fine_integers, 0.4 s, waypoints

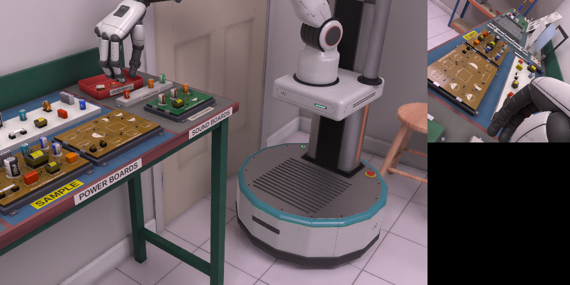R 813 -151 905, 2 0 -100, 100 9 2, 23, tips 21 45 177, 34 89 178, 9 89 178, -14 57 94, -30 55 85. Camera 1552 881 1377, -64 -60 -48, -69 72 1
81274,-15072,90471,21106,23053,243,2311,2137,4458,17694,3357,8891,17790,857,8908,17821,-1407,5698,9427,-3039,5527,8453

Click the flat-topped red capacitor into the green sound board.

81002,-15239,89937,15379,27302,378,2162,2122,4499,17658,3357,8822,17812,860,8906,17821,-1417,5749,9414,-2998,5528,8399
